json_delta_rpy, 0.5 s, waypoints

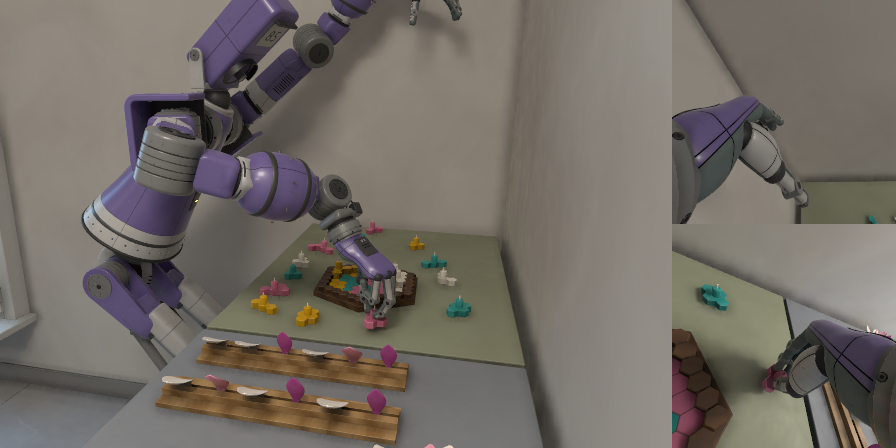R 505 -390 842, 0 0 -100, 80 -59 0, 8, tips 15 35 124, 23 57 125, 6 58 125, -10 40 62. L 634 136 1399, 22 -21 -95, -96 -22 -17, 96, tips 15 12 123, 21 -106 124, 4 -106 125, -13 -107 122. Base. Camera 507 -1271 1251, -8 96 -27, 100 9 1

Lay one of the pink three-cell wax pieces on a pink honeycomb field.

{"right": {"position": {"x": 7.0, "y": 49.4, "z": 25.5}, "rotation": {"roll": 0.0, "pitch": -0.1, "yaw": -1.0}, "grip": 0.00, "thumb": {"thumb_x": 0.8, "thumb_y": 6.4, "thumb_z": -1.4}, "index": {"index_x": -0.7, "index_y": -3.0, "index_z": -0.8}, "middle": {"middle_x": -0.1, "middle_y": -3.9, "middle_z": -1.8}, "ring": {"ring_x": 0.0, "ring_y": 1.0, "ring_z": -2.0}}, "left": {"position": {"x": -0.3, "y": 0.3, "z": 0.1}}}
